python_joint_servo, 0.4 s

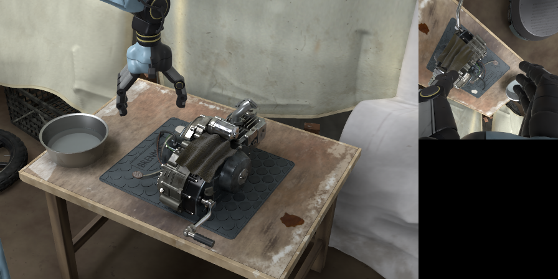R joints 87 20 22 105 -9 57 -140, 282 -566 916, 0 1 -100, 18 98 1, 127, tips 0 -78 176, 30 73 178, 0 73 178, -30 73 178. Torso joints 320. Camera -1078 -326 1810, 77 -23 -59, -27 -96 2
arm.servo_j([1.514, 0.355, 0.389, 1.835, -0.156, 0.989, -2.447])
arm.gripper.move(0.127)
arm.move_thumb(0.000, -0.078, 0.176)
arm.move_index(0.030, 0.073, 0.178)
arm.move_middle(0.000, 0.073, 0.178)
arm.move_ring(-0.030, 0.073, 0.178)
torso.move(0.320)

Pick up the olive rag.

arm.servo_j([1.491, 0.425, 0.337, 1.772, -0.161, 0.974, -2.319])
arm.gripper.move(0.101)
arm.move_thumb(0.000, -0.066, 0.176)
arm.move_index(0.030, 0.055, 0.178)
arm.move_middle(0.000, 0.055, 0.178)
arm.move_ring(-0.030, 0.055, 0.178)
